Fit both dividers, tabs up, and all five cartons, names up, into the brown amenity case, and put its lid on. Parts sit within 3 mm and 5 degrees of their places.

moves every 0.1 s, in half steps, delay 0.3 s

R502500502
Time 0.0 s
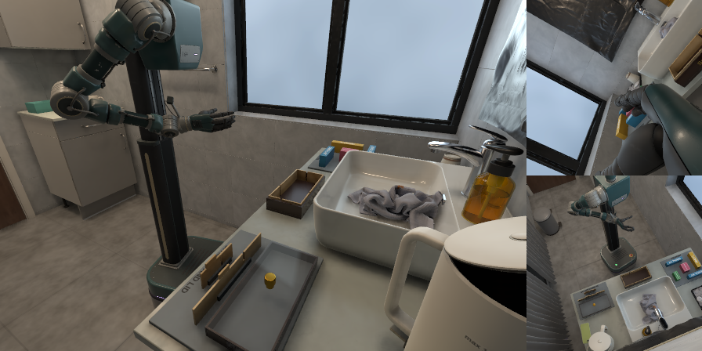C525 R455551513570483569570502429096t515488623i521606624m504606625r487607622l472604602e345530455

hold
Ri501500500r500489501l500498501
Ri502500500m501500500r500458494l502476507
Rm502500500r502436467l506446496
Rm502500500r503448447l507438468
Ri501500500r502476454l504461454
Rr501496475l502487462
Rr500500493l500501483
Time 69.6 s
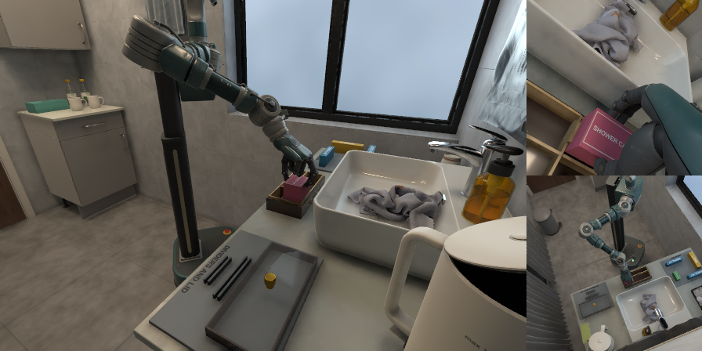C525 R523582418501600500587499452051t515513624i524579626m507579625r491538559l479539553e429493418

R500518502
R500522502
R497524504
R497522504
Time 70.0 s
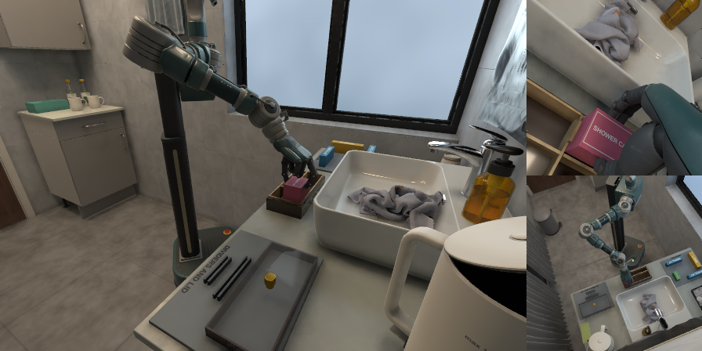C525 R522583418501600500587499451051t515513624i524579626m507579625r491538559l479539553e430494418

R500520502
R500516502
R500510502
hold
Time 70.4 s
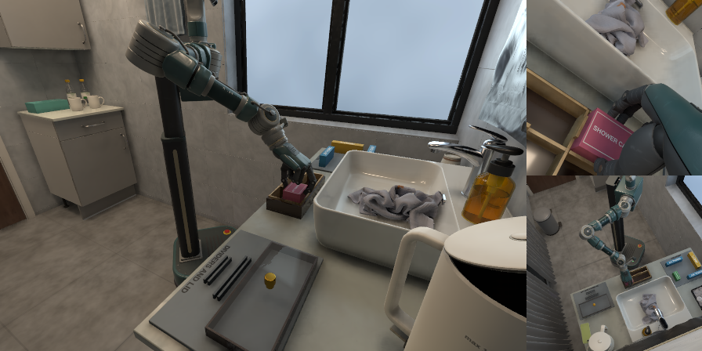C525 R522589418501600500587499451051t515513624i524579626m507579625r491538559l479539553e432496418

R500500502
hold
hold
Rt500505500i500497500m500497500
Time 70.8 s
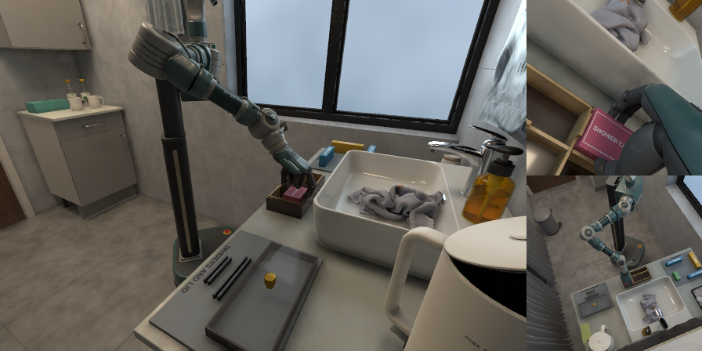C525 R522591418501600500587499451051t515513624i524579626m507579625r491538559l479539553e433497417

R500498502t500501500i500499500m500499500
R500496502t500499500i500501500m500501500
Rt500499500i500502500m500502500
R498496502t500498500i500503500m500503500
R499494504t500497500i500503500m500503500
R499480504t500492500i500508500m500508500r500501503l500500502
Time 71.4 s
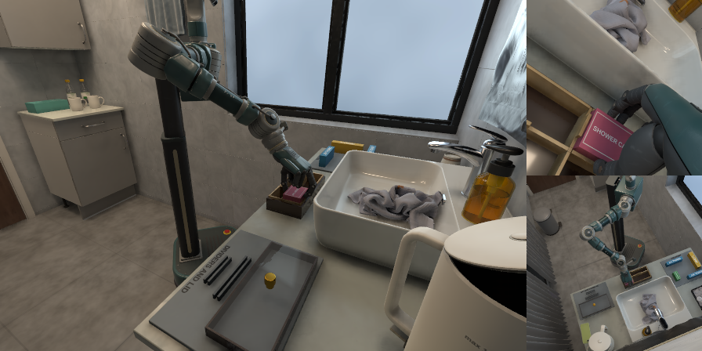C525 R522591418501600500587499451053t515512624i524580626m507580625r491538559l479539553e433497417

R503462507498500498500t500488500i500513500m500513500l500501504
R510440516493498493500t500488500i500513500m500513500r500500503l500500504e479494505
R520426527486496488500r499501504l500499503e479506505
R535430548475496480500l500499503
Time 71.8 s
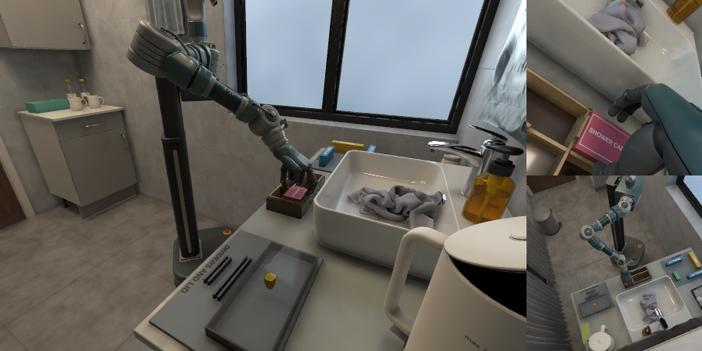C525 R522588418501600500587499451065t515507624i524587626m507587625r491538560l479539554e432496418

R551444564466496471500
R563464576461496464500r500501501
R568482583458496459500m499500500r500501501l500500501
R572494586458498455500
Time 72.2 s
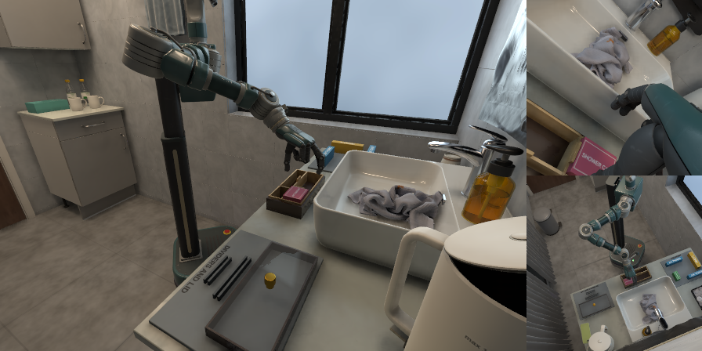C525 R529573425513598486587482455086t515496624i524597626m507597625r490539564l478539558e428497418

R572502588462500454500
R570504585469500461500
R570504585478500470500
R570502583493502491500
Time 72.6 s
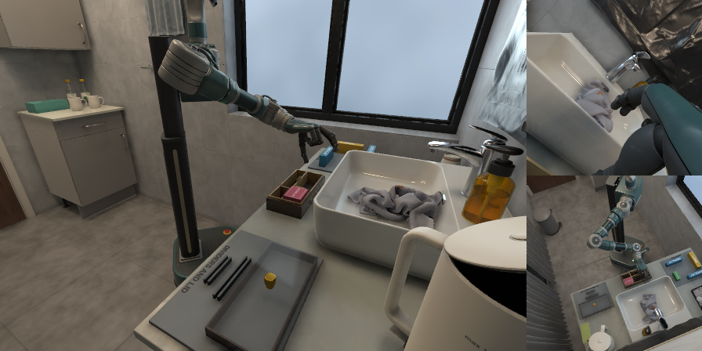C525 R545569441541581458577444468086t515496624i524597626m506597625r490540566l478539559e449505416

R571498579508500513500
R574494574522500532500
R574492572532498541500
R576494572538500544500
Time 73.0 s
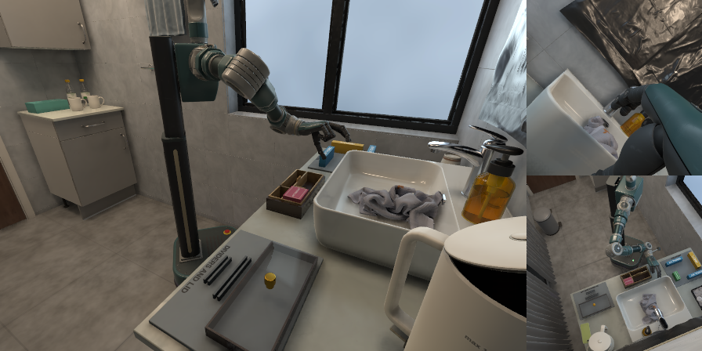C525 R562570458552569449568431474086t515496624i524597626m506597625r490540566l478539559e485509426

R575498570540502542500
R571508567540502540500
R564518562539504536500
R549532552532506527500
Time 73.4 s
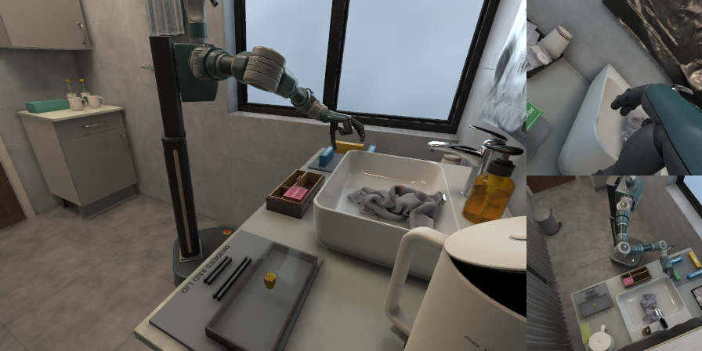C525 R578570474527591469584462461086t515496624i524597626m506597625r490540566l478539559e498507434

R537544540525504520500
R519544523514502512500
R505534509505502505500
R498516502
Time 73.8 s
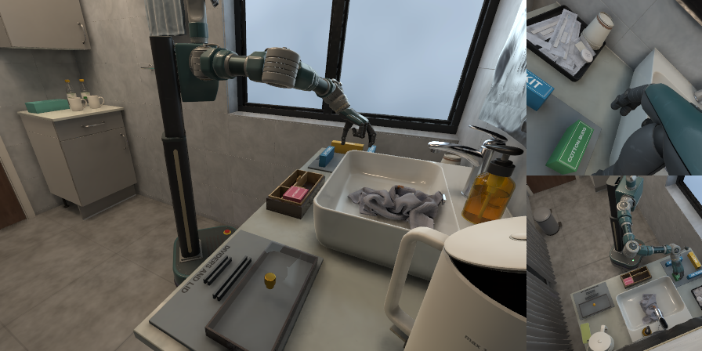C525 R590574486506600493588492453086t515496624i524597626m506597625r490540566l478539559e509506445

R498504500
hold
hold
hold
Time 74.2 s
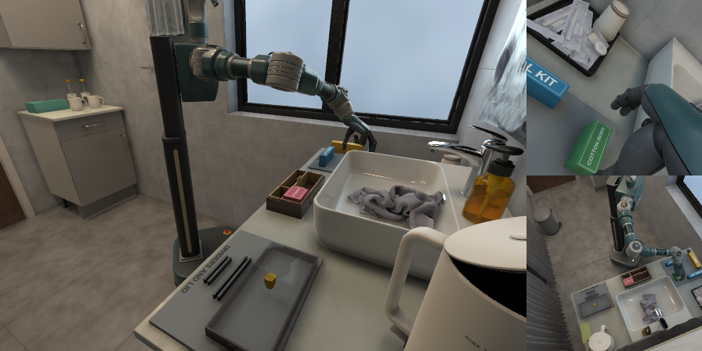C525 R593582489500600500587500451086t515496624i524597626m506597625r490540566l478539559e512509448

hold
R496498501
R494498501
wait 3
R498510502502500500500t500502500m500499500
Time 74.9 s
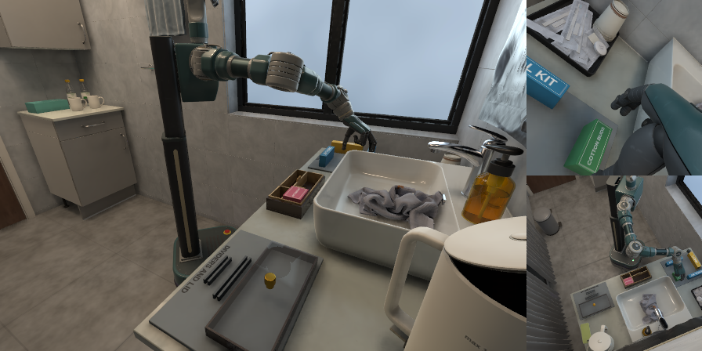C525 R593582490500600500587500451086t515496624i524597626m506597625r490540566l478539559e512509448

R497524504t500507501i499498500m500497500r500500499l501501499
R497532506t500501500i500501500m500499500r500500501l501500500e505510509
R497534506t500505501i500498500m500497500r500500499l501500499e505508509
R497528504t500497500i500499500m500501500r500500501l500500501e508508511
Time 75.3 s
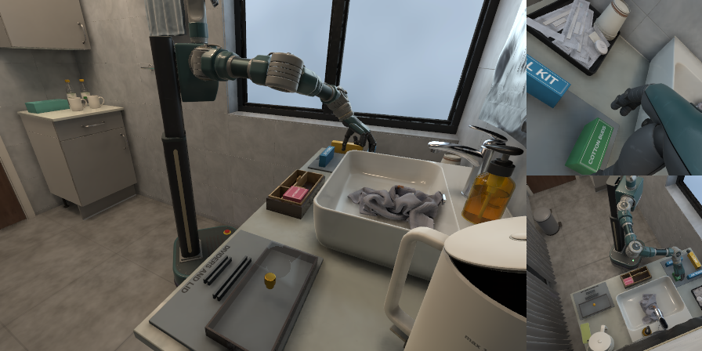C525 R592584490500600500587500451085t515497624i524597626m506597625r490540566l478539559e512510448

R496522501
R498510502t500497499m500501500
hold
hold
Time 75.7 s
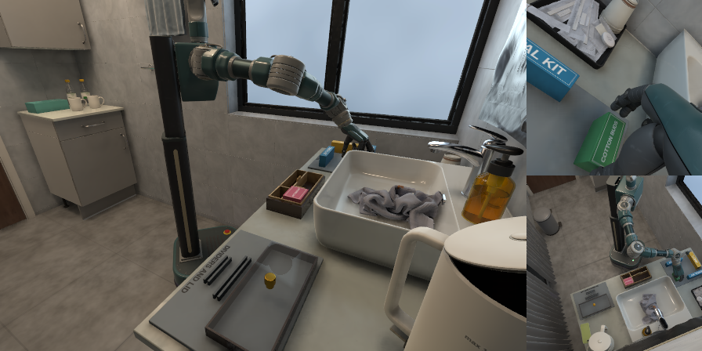C525 R592590490500600500587500451080t515500625i524595626m506595625r490540566l479539559e513512450

hold
Rt500503500i500499500m500497500
Rt500506500i500497500m500495500
hold
Rt500505500i500497500m500495500
Rt500505500i500497500m500495500
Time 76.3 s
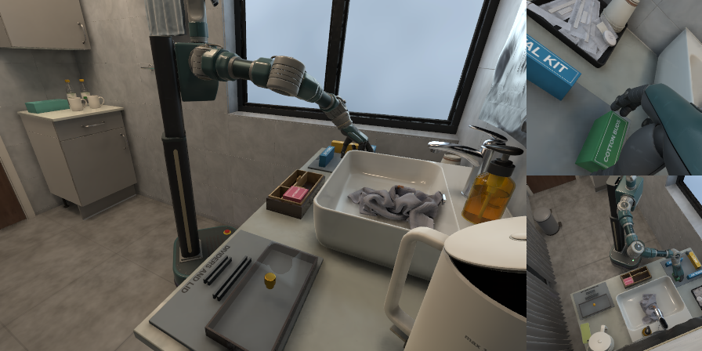C525 R592592490500600500587500451083t515498624i524595626m506596625r490540566l479539560e513512451

Rt500505500i500497500m500495500
Rt499500500i500497500m501500500
Ri500497500
Ri500496500
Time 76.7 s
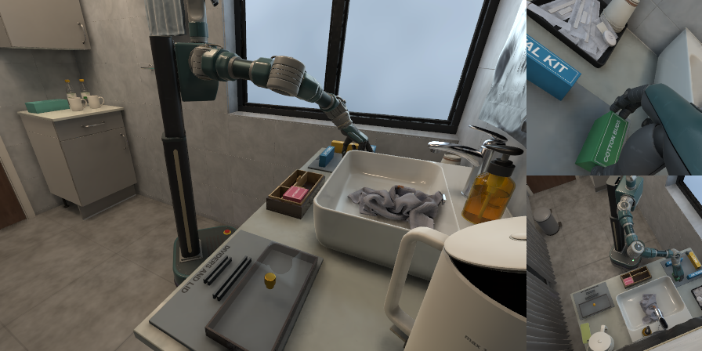C525 R592591490500600500587500451072t515504624i524592626m506590625r490540566l479539560e513512451

Rt500502500i500501500
Rt501507501i500500499m500497500r500500499l500500499
Rt501512500i500498500m499495499r500500497l501500497
Ri500495500
Ri500494501m500494500r500500497
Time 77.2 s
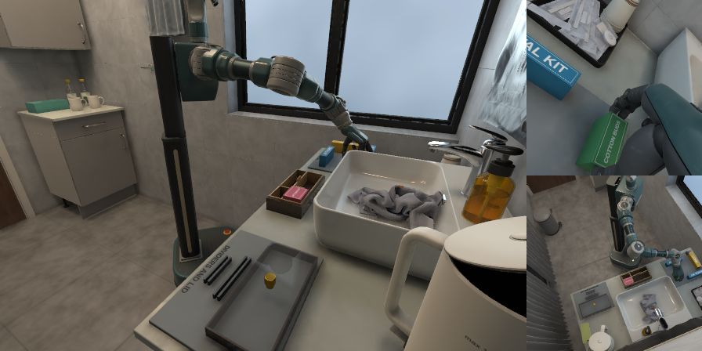C525 R592591490500600500587500451070t514504624i524589626m507590625r490540566l479539560e513512451

Rt500509500m500493500r500500497l501500497
hold
Rt500510500r500500497
Rm500495499r500499499l500500498
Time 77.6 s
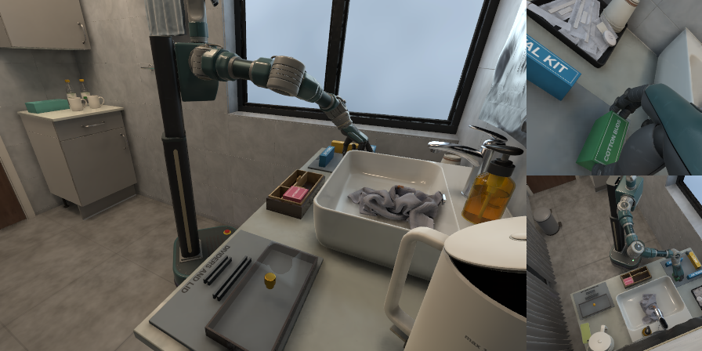C525 R592591490500600500587500451067t515507624i524589625m506589625r490540564l479539557e513512451

Rr500499499
Rr500499499
Rr500499499
Rr500499499
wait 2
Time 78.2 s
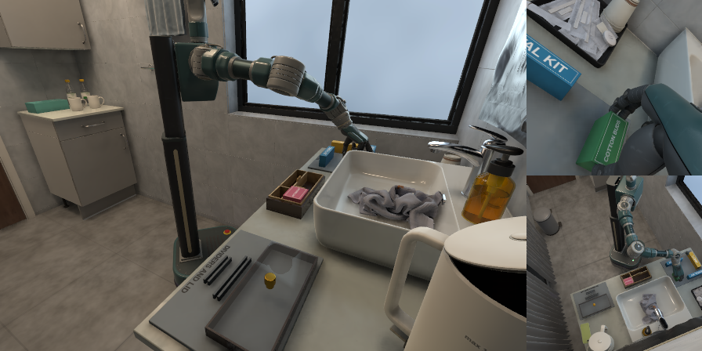C525 R592591490500600500587500451067t515506625i524588626m507588625r490538560l479539553e513512451

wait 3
R496480499
R498456500
R498428500
R496410499
R487396494500506500500
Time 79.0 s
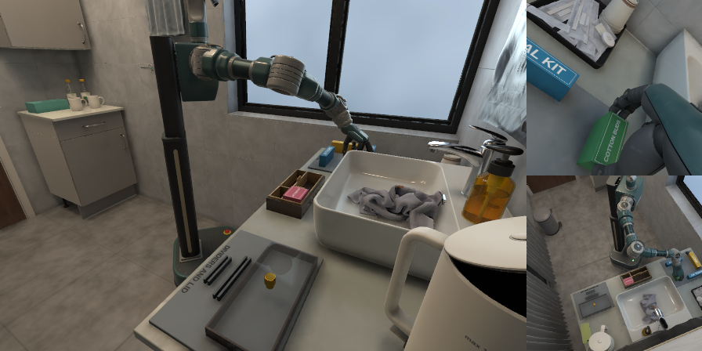C525 R592589490500600500587500451067t515506624i524588626m507588625r491538559l479539553e513512450

R476394482498512500500
R460406468498522500500e472464472
R442422455500532500500
R428446443500540500500
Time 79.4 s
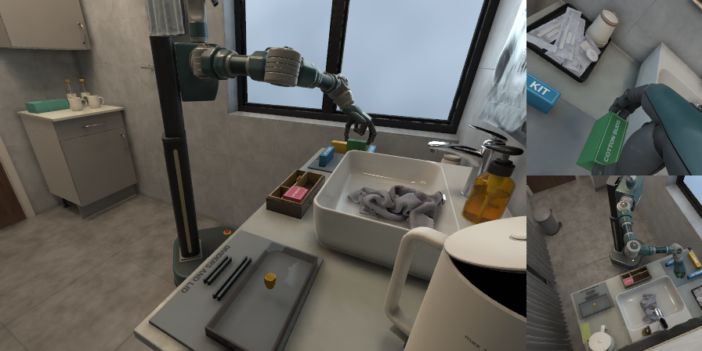C525 R591569489500600501586500449067t515506624i524588626m507588625r491538559l479539553e510506446

R417470433500546502500
R414488428500548502500
R412496428500548502500
R412500428500550502500
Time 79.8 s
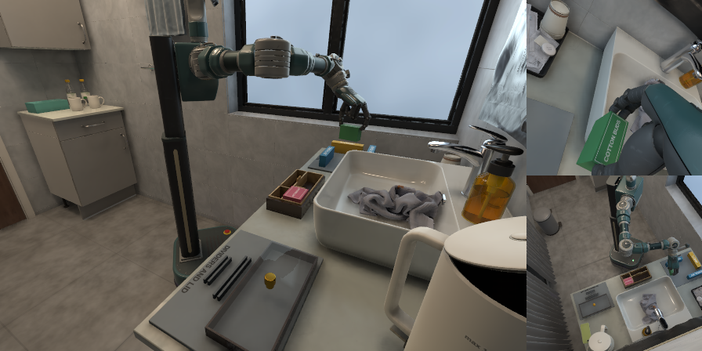C525 R580555480501600501573500432067t515506624i524588626m507588625r491538559l479539553e503501438

R412500428500550500500
R412500428500550500500
R412500428500550502500
R411500430500548502500
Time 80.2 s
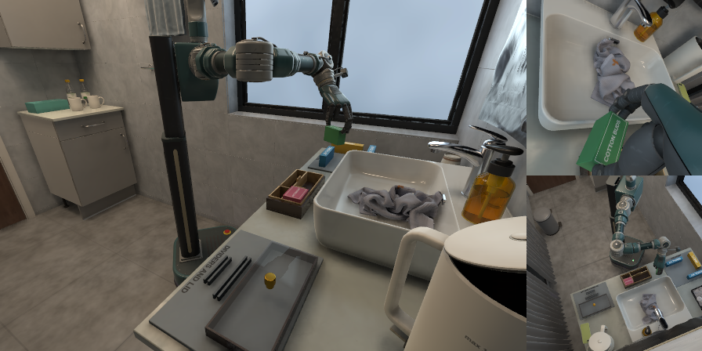C525 R559554463500600501540501408067t515506624i524588626m507588625r491538559l479539553e491502429

R415500433500546502500
R431502445500538502500
R447504460500530502500
R456502467500524502500
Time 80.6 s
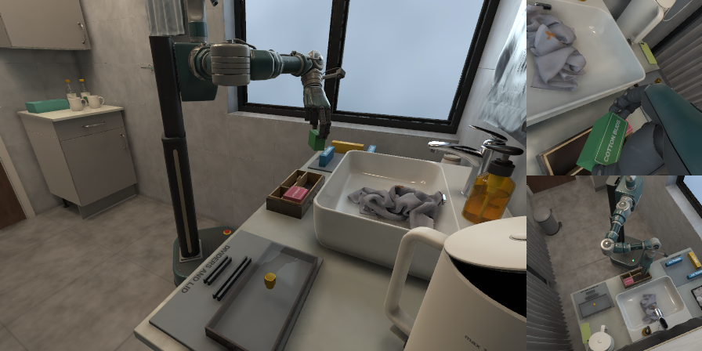C525 R540554447501600502505502400067t515506624i524588626m507588625r491538559l479539553e476504422

R458502467500524500500
R445512459500530500500
R433522448500536500500
R435538448500534500500
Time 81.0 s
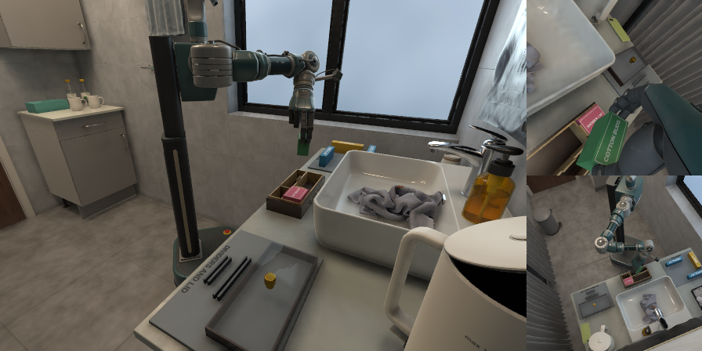C525 R529554438500600502483502401067t515506624i524588626m507588625r491538559l479539553e466504419

R446554458500528502500
R464564472500520500500
R478568485500514500500
R487558494
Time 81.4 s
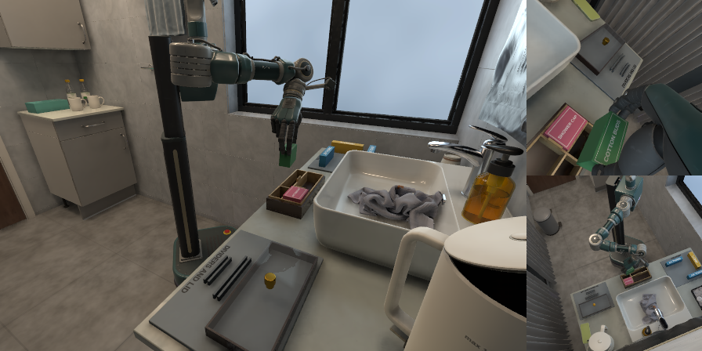C525 R516561427501600502459502409067t515506624i524588626m507588625r491538559l479539553e453504417

R494544499500502500500
R498524502
hold
hold
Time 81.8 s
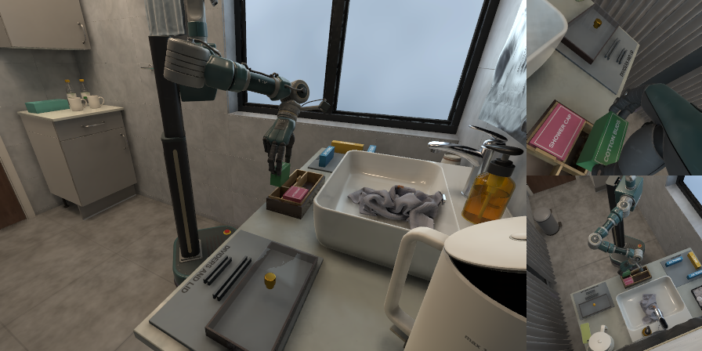C525 R511575424500600502451502413067t515506624i524588626m507588625r491538559l479539553e451503416

Re506480503
hold
R498502502498500500500
R500506500496500497500
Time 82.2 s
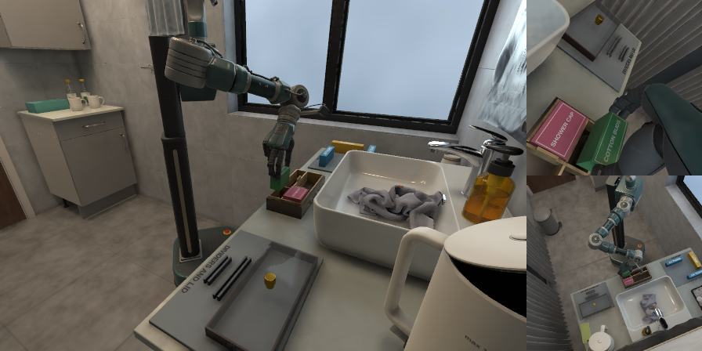C525 R511577424501600502451502413067t515506624i524588626m507588625r491538559l479539553e452503416

R500508500497502495500
R500508502
R500508502498500498500
R500510502
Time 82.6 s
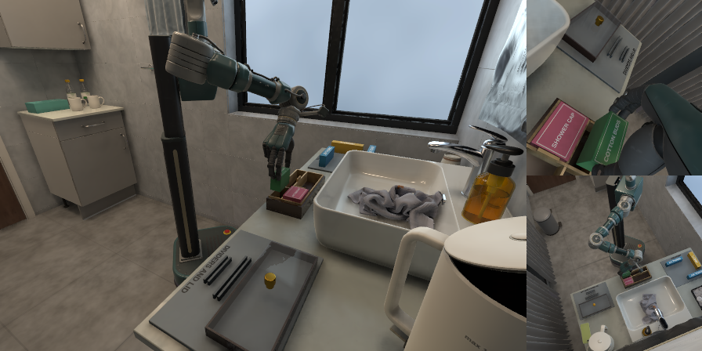C525 R511577424501600501451501413067t515506624i524588626m507588625r491538559l479539553e453500417

R498510502
R498510502
R498510502
R500510502
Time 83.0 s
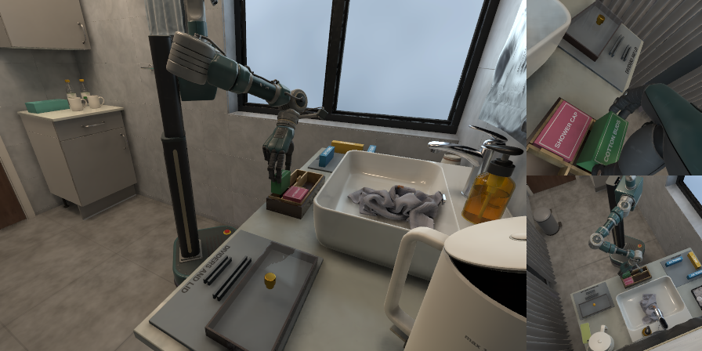C525 R512580424503600499451501413067t515506624i524588626m507588625r491538559l479539553e454500417

R500510502
R498506502
hold
hold
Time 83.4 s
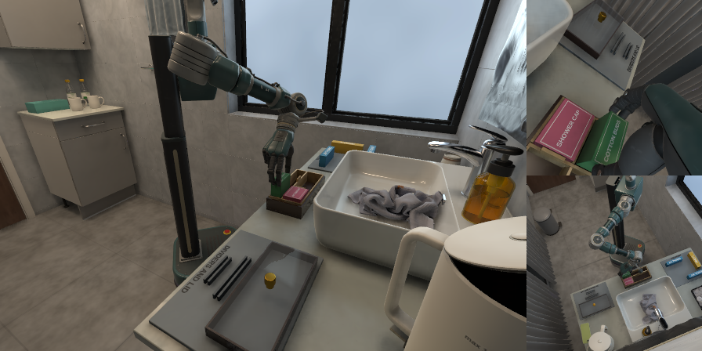C525 R512582424503600499451501413067t515506624i524588626m507588625r491538559l479539553e455501417

R498512502
R498524502
R500530500
R500528500
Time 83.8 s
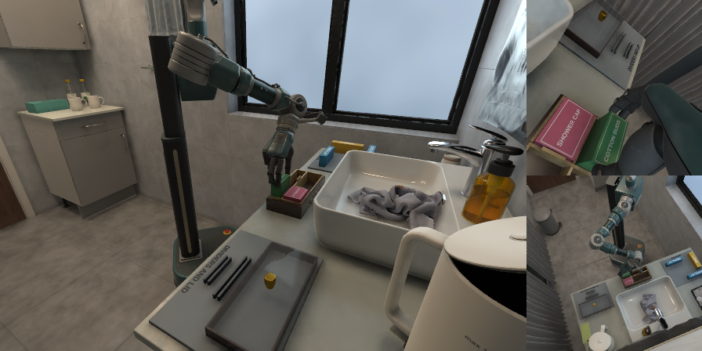C525 R511583424503600499451501413067t515506624i524588626m507588625r491538559l479539553e455501417

R498524502
R498516502
hold
hold
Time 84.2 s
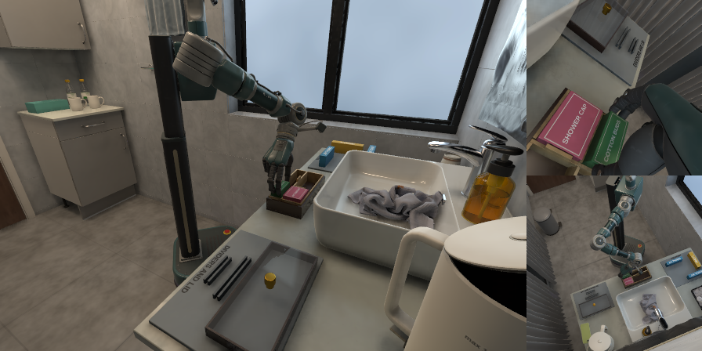C525 R512589423503600499451501413067t515506624i524588626m507588625r491538559l479539553e458501417

hold
Rt500505500i500498500m500497500
Rt501500500i500499500m500499500
R498496502t500499500i500501500m500501500
Rt500499500i500502500m500502500
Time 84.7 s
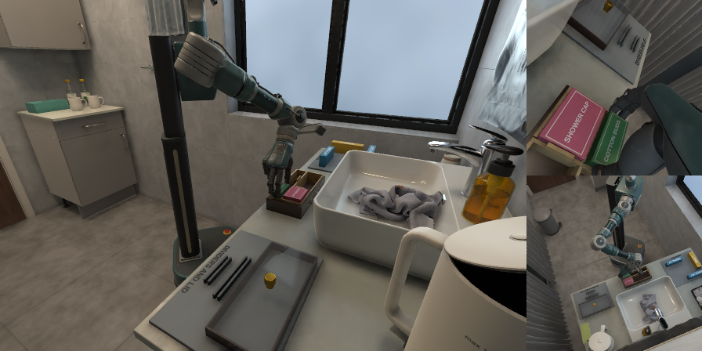C525 R512591423503600499451501413067t515506624i524588626m507588625r491538559l479539553e459501417

R500496502t500498500i500503500m500503500
R499492504t500498500i500503500m500503500
R501478506498498498500t500495500i500505500m500504500r500500502l500500502
R504464513497492495500i500503500r500502505l500500503
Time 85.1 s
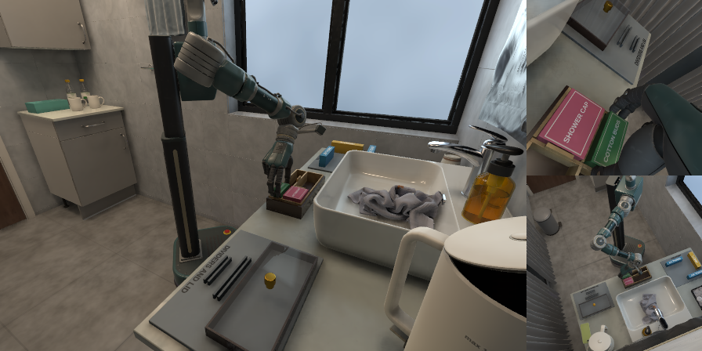C525 R511591423503600499451501413071t515504624i524590626m507590625r491538559l479539553e459501417

R517454533493478493500r500501505l500499503
R532450555488464488500r500501503l500500502
R544462573485452482500l500500502
R548478582483444477500r500501501
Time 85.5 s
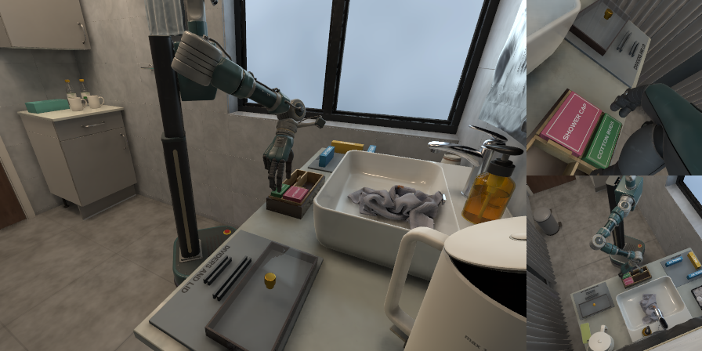C525 R513585425505600498455500411080t515500624i524595626m507594625r491539562l479539555e457501417

R550492584486442474500l500500502
R550498584490442472500
R548500582494442473500r499501501l500500502
R549500580496440473500
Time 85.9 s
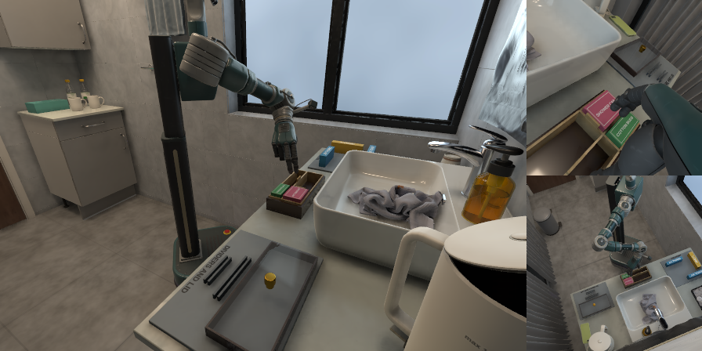C525 R523578441522597491491493401080t515499624i524594626m507594625r491539564l478539558e461501418

R549502580498440471500
R549502576500440470500
R549502576504440472500
R550500574508440475500
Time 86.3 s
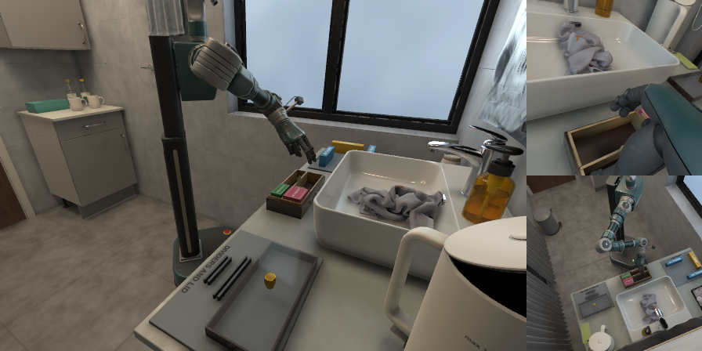C525 R536578458543590500532485407080t515499624i524594626m507594625r490540566l478539560e468504419

R553500577507438481500
R557500579506436489500
R563502582500436498500
R565500582493436505500
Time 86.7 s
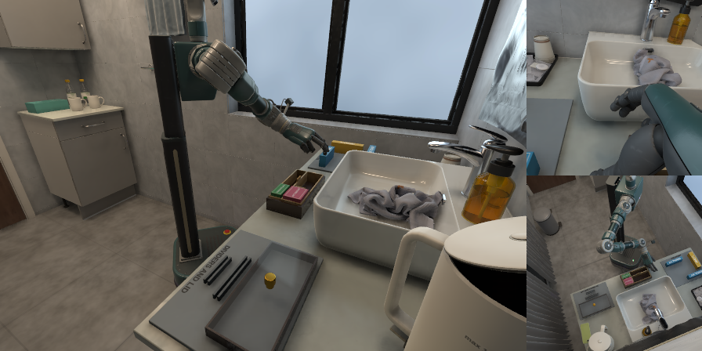C525 R548578476554580525567478429080t515499624i524594626m507594625r490540566l478539560e471505420

R565498582486438512500
R563494580480440515500
R561492578478442511500e574502535
R556492575478446509500
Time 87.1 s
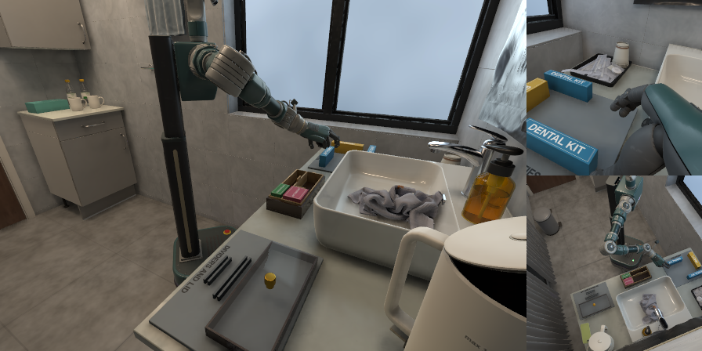C525 R559579492539581545590477463081t515499624i524594626m507594625r490540566l478539560e476508422

R550492570477450505500
R543496567477452503500
R541496563476454500500
R541496563476454498500
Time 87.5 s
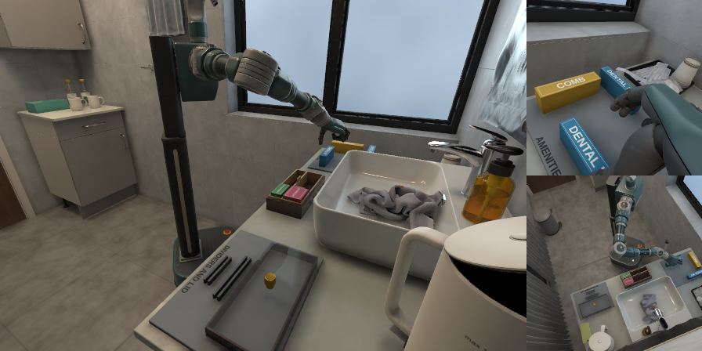C525 R573578511508591541598485512081t515499624i524594626m507594625r490540566l478539560e492509430

R541496567476454496500e564490574
R540498571479450495500e556528571
R539502575479446493500e553542581
R540504573479448491500
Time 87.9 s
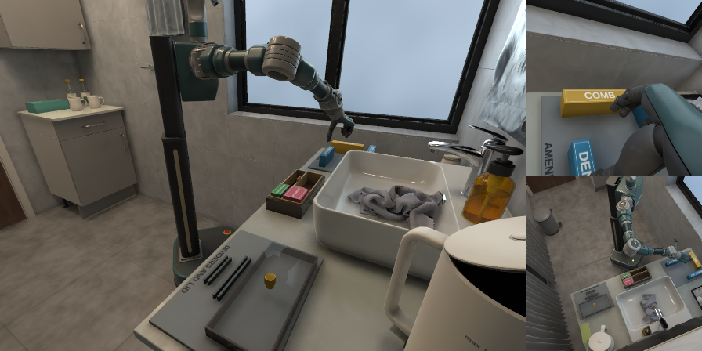C525 R582578523497596528590490543081t515499624i524594626m507594625r490540566l478539560e509500445

R536508570481452489500
R526512554485460490500
R515516535491474491500
R506512517495486493500
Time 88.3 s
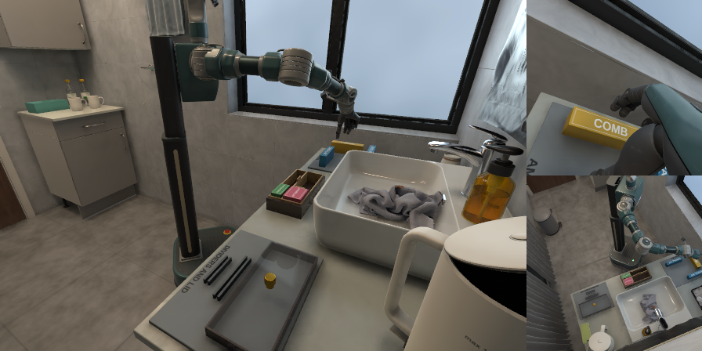C525 R593579539495600507563497577081t515499624i524594626m507594625r490540566l478539560e521506463

R501504506
hold
R498498500500500500500
R496498501
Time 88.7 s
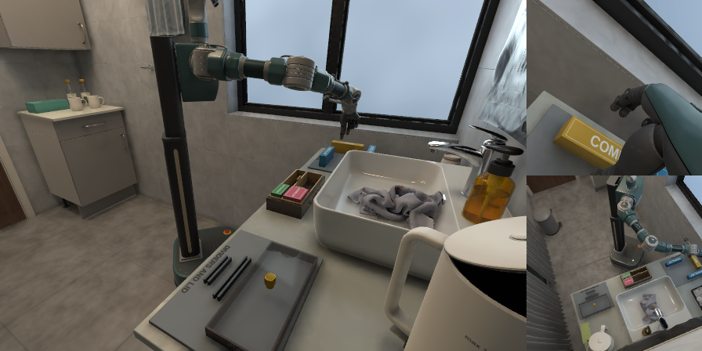C525 R597582545500600500549500587081t515499624i524594626m507594625r490540566l478539560e526511474

Ri500501500m500499500
R495506503t500506500i500496500m500494500
R493518503t500512500i500490500m500488500
R491528505t500512500m500488500
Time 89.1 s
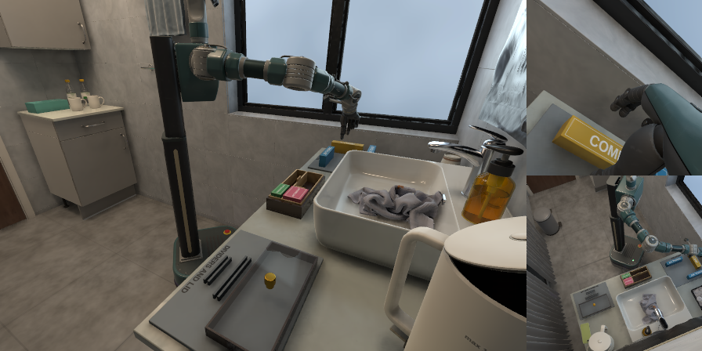C525 R597582545499600501549500587081t515499624i524594626m507594625r490540566l478539560e526512475

R491532505t500511500i500490500m500488500
R493530505t500503500i500490500m500495500
R493526503t500503500i500496500m500496500
R496514501t500503500i500496500
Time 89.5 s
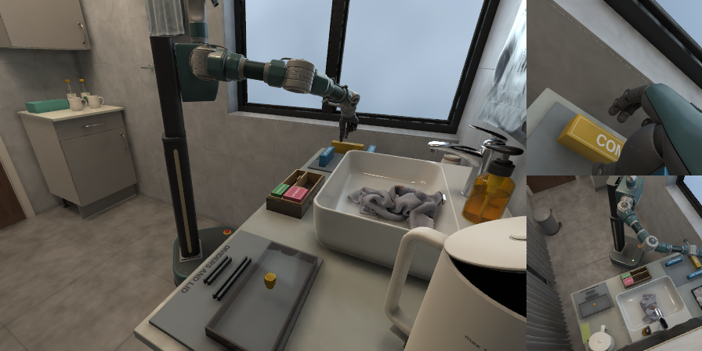C525 R596586546499600500549500587059t515510624i524585626m507583625r490540566l478539560e526514475

hold
Rt500501500i500497500m500499500
R498498502t500506499i499495499m500496499r500500498l501500498
Rt500500499i500498500m500499500r501500500l501500500
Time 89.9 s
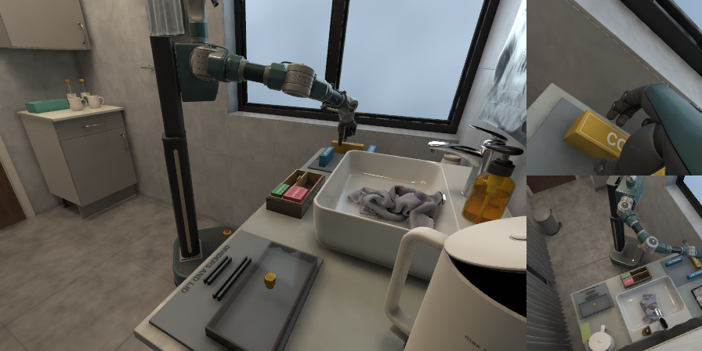C525 R596591546499600500549500587049t515514624i524579626m507578625r490540566l478539560e526517476

Rt500504500i500494500m500495500r500500501
Rt500503501l500500501
Ri500494500m500495500
Rt500504500i500494500m500495500
Rt500505500i500494500m500495500
